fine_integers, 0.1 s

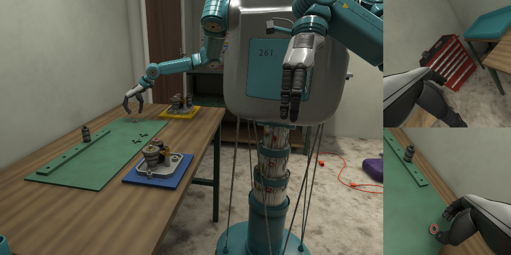R -26 -686 68, 0 -1 -100, 39 -92 1, 36, tips 15 21 124, 24 72 126, 6 72 125. L 468 66 316, 0 0 -100, -100 0 0, 96, tips 15 12 123, 21 -106 124, 4 -106 125. Base. Camera 1014 95 471, -85 -38 -37, -40 91 -2
-2594,-68599,6814,30688,6268,20,3575,1497,2127,12450,2412,7184,12553,644,7220,12496,46821,6611,31555,22221,-22207,-1,9600,1522,1198,12310,2115,-10569,12423,410,-10624,12528,0,0,0

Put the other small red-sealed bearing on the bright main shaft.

-3088,-69006,6756,30682,6155,60,3628,1513,2085,12455,2410,7190,12551,647,7227,12492,46817,6603,31565,22221,-22212,-1,9600,1523,1198,12310,2115,-10569,12423,410,-10624,12529,5,3,0
